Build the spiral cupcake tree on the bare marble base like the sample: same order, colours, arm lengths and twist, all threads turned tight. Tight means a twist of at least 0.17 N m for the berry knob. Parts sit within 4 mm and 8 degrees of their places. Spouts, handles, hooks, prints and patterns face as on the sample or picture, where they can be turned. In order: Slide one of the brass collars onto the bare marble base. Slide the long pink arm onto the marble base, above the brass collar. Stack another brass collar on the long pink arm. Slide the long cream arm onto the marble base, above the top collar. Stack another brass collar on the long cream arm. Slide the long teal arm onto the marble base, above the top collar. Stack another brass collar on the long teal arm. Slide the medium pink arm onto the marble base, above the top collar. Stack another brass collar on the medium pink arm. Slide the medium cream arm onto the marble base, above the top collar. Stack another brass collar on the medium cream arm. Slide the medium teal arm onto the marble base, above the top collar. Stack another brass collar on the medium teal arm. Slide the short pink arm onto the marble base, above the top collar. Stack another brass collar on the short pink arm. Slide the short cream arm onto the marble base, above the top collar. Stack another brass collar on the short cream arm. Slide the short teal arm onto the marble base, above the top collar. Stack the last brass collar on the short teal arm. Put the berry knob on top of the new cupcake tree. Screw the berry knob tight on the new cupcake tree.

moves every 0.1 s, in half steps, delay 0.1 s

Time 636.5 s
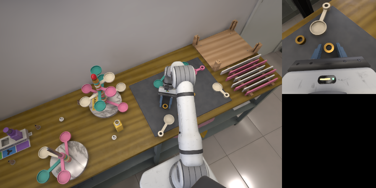C561 R521795386486570430402500519048e533680369

hold
hold
hold
hold
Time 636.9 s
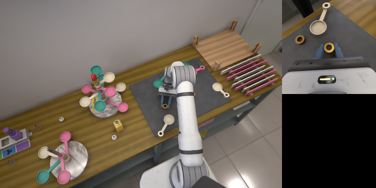C561 R521795386486570430402500519033e533681369

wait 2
R501478499
R497456497
R481436488
R459430477
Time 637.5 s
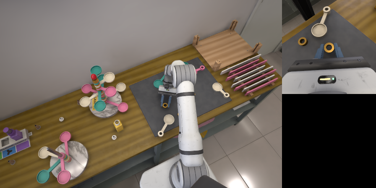C561 R521789386486570430402500519033e533677368

R437430465
R421434456
R414440452
R411444450
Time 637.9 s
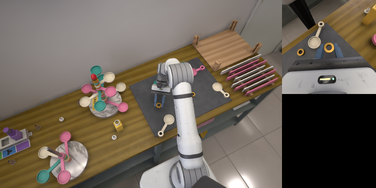C561 R508776378486571430402500519033e527665361

R411446450500502500500
R411446450
R411446450
R410448451
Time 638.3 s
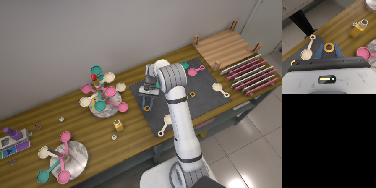C561 R490765368486571431402500520033e518655351

R408448450
R408448450
R409448448
R411450450499502501500
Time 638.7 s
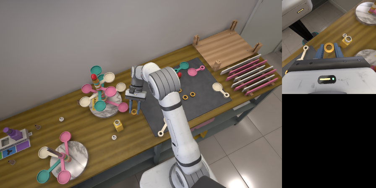C561 R472755358487571431402501520033e509648342

R408450450
R407452448
R407454448500502500500
R407456448
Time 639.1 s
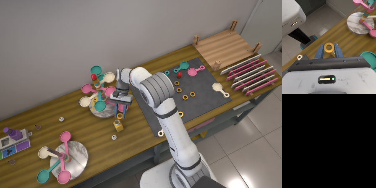C561 R453746348486571431402500520033e503643332

R407456448
R407456448499502501500
R407456448
R408456447
